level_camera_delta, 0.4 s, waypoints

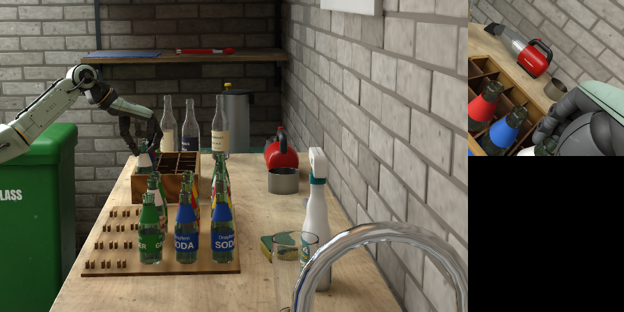R -260 417 1991, 15 99 6, 95 -16 28, 15, tips 19 37 149, 32 70 150, 8 73 149, -13 51 68. Base. Camera 1466, 0 22 98, 100 1 0

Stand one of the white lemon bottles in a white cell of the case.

R499501499500500500485t503515496i497491497m500494498r500501500 B500500500
